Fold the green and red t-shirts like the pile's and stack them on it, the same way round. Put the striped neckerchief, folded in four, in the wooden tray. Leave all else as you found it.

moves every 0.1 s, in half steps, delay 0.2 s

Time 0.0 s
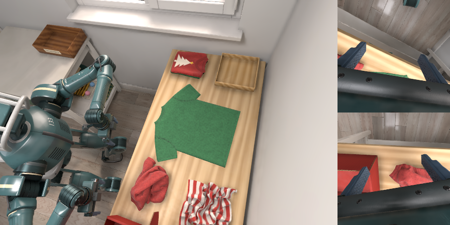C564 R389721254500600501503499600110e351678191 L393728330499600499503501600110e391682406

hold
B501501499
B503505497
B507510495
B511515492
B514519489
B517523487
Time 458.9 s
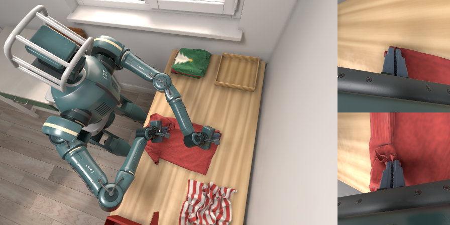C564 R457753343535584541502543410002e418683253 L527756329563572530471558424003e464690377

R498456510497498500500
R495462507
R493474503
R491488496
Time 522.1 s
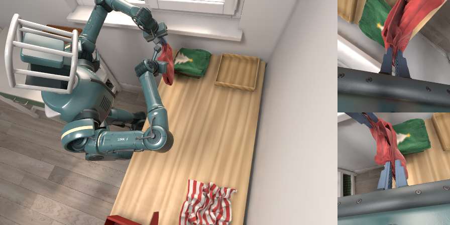C564 R463692409523569569594502467008e467656299 L466691440528594518404529499008e395649481

R493498549508510503500e497500549 L501502547512502494500
R496500548509510504500e496502548 L503502548512502494500
R497500547508510503500 L504500547510504492500
R497500547508510503500 L505502545510504492500
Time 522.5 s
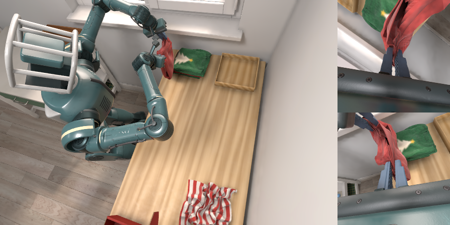C564 R461692420527566570591506459008e467657310 L466691450533591525406533504008e390651484

R497502547507510500500 L507506546509504494500
R497508547507510500500 L507510546509504494500
R500514546506510502500 L508512545509504494500
R501516544506508502500 L507514542506504495500
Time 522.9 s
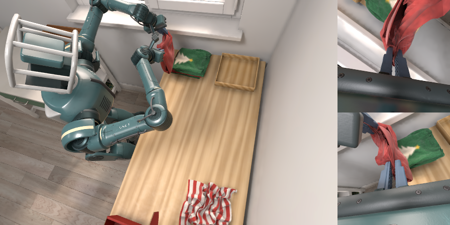C564 R461692430532562571588509453008e466658320 L467692460538587530408537509008e385654487

R501516540504506501500 L508516537506504495500
R502514533504506501500 L506516533505504496500
R500510524504506501500 L506510523504504498500e488502504
R501508516 L503506517502502497500
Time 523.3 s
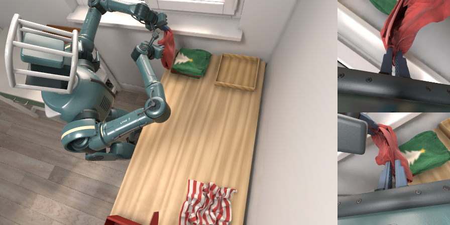C564 R461695440535560572585512448008e464662329 L469695470543584534410541514008e381657489

hold
R500500503
hold
hold
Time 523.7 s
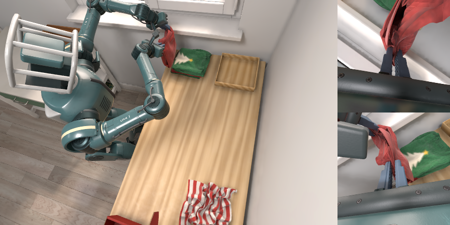C564 R461697443537559572583513446008e463664333 L470697473545582535411542516008e378658489

hold
R501500498500502500500
hold
hold
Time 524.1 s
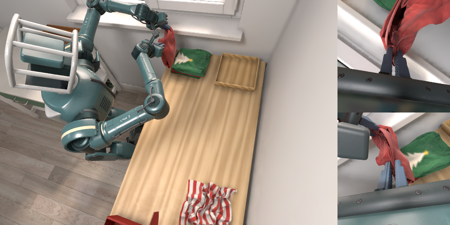C564 R461697444537559572583513446008e463664333 L470697473545582534411542516008e378658489

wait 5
R502506504 L504506505502502501500
R504512508502502501500e497500508 L509514508
R509522508502504501500 L513524509500502500500
R513526506501504498500 L517528507500504500500
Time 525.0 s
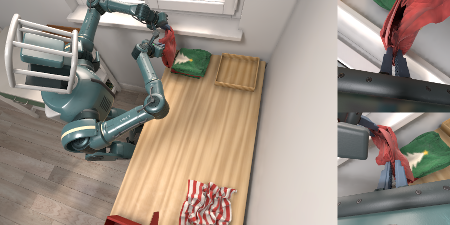C564 R462698444538559571583513446008e463664333 L470697474545582535411541517008e379658489

R522530500 L523530502502502501500
R529528496501502498500 L529530496
R538522490 L537520492503500502500
R541514487501502498500 L541512490504500505500
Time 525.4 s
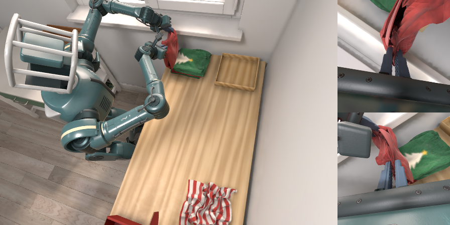C564 R465703445540558571582513444008e462666334 L475704475545583534411541518008e381659489

R546508486500502497500 L545506488504500505500
R546508486500502497500 L546508486502500504500
R544512486500502497500 L545512488503498502500
R542516488501502496500 L541516490505498503500
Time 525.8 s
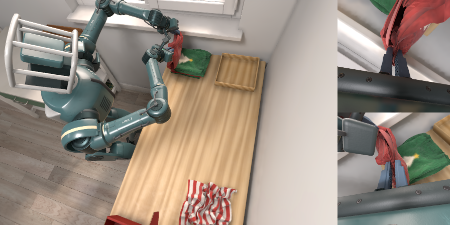C564 R474706442541558570581511443008e464669331 L484706472542583536409537519008e391659485

R542520488 L541520490504500505500
R540522489502502497500 L541520490504500505500
R540524489501502496500e504510491 L538522490504500505500
R537526489e503506492 L537524492504500505500
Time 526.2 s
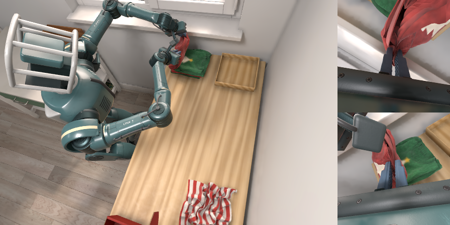C564 R483710439543557570581510442008e465671327 L493710470539584538408534519008e401659480

R536526491500502497500 L537528492505498503500e538504470
R536530491501502496500 L536530491505498503500
R536530491 L533530491504500505500
R533534491501502498500 L532532493504500505500
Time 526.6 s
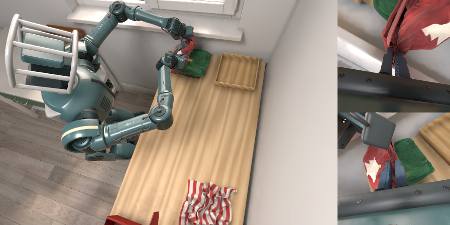C564 R491716437546555570581508441008e466673325 L501716467535584541407530519008e411660474

R532534493501502496500 L532534493502500504500
R530534492501502496500 L532534493502500504500
R530534492 L531534495505500503500
R530536492501502498500 L531534495505498503500
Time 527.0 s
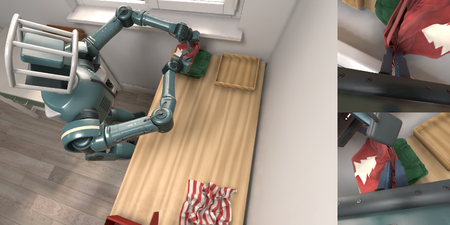C564 R498723436548554570580506441008e466678324 L508723466532584543405526519008e419663467

R527538492501502496500 L529536493504498505500
R525536493 L526538494
R521534495500502497500 L521534495503500502500
R515530496 L515530496503500502500
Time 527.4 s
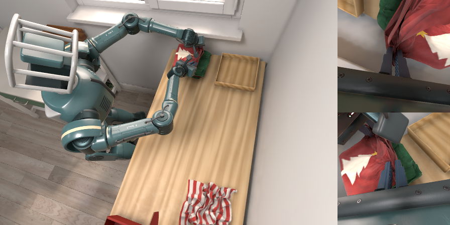C564 R504731434549552569580504440008e465684324 L514731464528584546404522519008e426669458

R509524497 L509522497
R507516497 L506514499
L503508500
hold
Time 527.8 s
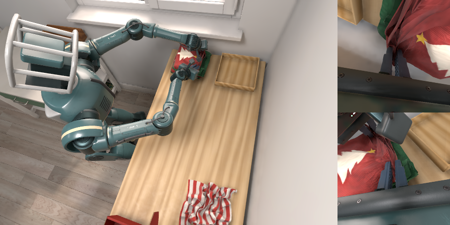C564 R507737433550552569580504440008e464688325 L517737463527584547404521519008e429673452

hold
hold
R500500500
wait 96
R497492500e502492501 L496492502
R493484503e503484500 L493484503
